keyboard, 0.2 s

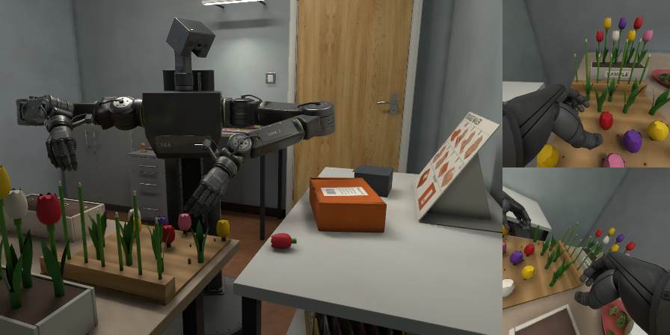R -470 215 943, 25 95 -18, 32 -26 -91, 18, tips 13 24 104, 18 54 105, 3 55 106, -10 55 102, -23 57 92. L -153 301 886, -64 76 -6, -4 4 100, 50, tips 13 -8 104, 18 -70 105, 3 -70 105, -11 -71 103, -23 -73 91. Base. Camera 413, 0 23 97, 100 0 0

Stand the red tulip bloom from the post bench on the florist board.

L> d24 r4 s9 k2 e1 l11
